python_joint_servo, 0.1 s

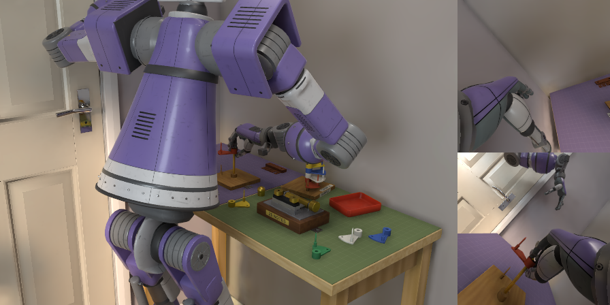R joints 51 28 -71 91 -65 19 99, 413 116 903, 21 60 -78, 10 78 62, 9, tips 16 31 125, 24 59 126, 6 52 125, -10 41 60. L joints 35 79 6 114 75 -85 23, 423 399 1178, 0 0 -100, -100 0 0, 96, tips 15 12 123, 21 -106 124, 4 -106 125, -13 -107 122. Torso joints 507. Base. Camera -917 -731 1420, 79 52 -32, 55 -83 1
right.servo_j([0.898, 0.483, -1.233, 1.581, -1.137, 0.333, 1.734])
right.gripper.move(0.009)
right.move_thumb(0.016, 0.031, 0.125)
right.move_index(0.024, 0.059, 0.126)
right.move_middle(0.006, 0.052, 0.125)
right.move_ring(-0.010, 0.041, 0.060)
left.servo_j([0.613, 1.371, 0.105, 1.996, 1.316, -1.478, 0.397])
left.gripper.move(0.096)
left.move_thumb(0.015, 0.012, 0.123)
left.move_index(0.021, -0.106, 0.124)
left.move_middle(0.004, -0.106, 0.125)
left.move_ring(-0.013, -0.107, 0.122)
torso.move(0.507)
base.move(0.000, 0.000, 0.000)

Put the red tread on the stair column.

right.servo_j([0.817, 0.446, -1.163, 1.523, -1.108, 0.360, 1.609])
right.gripper.move(0.000)
right.move_thumb(0.017, 0.035, 0.124)
right.move_index(0.023, 0.056, 0.125)
right.move_middle(0.006, 0.053, 0.125)
